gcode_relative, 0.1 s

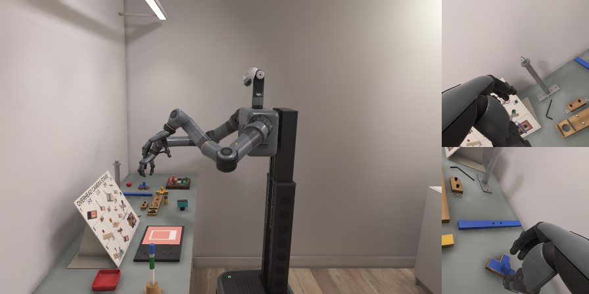R 682 -315 97, -1 1 -100, 82 57 0, 36, tips 16 21 123, 26 73 124, 6 73 124, -13 40 66. L 587 152 335, 0 0 -100, -100 0 0, 96, tips 17 13 122, 29 -106 123, 6 -107 125, -18 -107 121. Base. Camera 488 1769 716, -13 -97 -20, -99 13 3

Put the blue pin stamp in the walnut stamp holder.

T1 G91 G1 X5.2 Y1.6 Z-1.7 A0.3 B0.3 C-2.1 S35.9
